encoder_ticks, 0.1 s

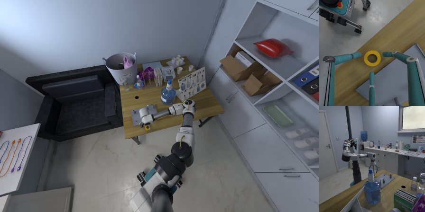R joints 65 62 -87 126 67 -81 74, 450 -252 49, 0 0 -100, 99 -14 0, 73, tips 0 -43 200, 37 22 199, -37 21 200. Torso joints 363. Base. Head -43 57. Camera 54 -57 1125, 39 -36 -84, -68 -73 0
2786,2755,1062,3486,2813,1126,2886,73,0,-43,200,37,22,199,-37,21,200,363,0,0,2048,1559,2701

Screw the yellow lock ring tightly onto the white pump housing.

2777,2752,1058,3476,2804,1134,2883,74,0,-44,200,37,21,199,-37,21,200,363,0,0,2048,1559,2701
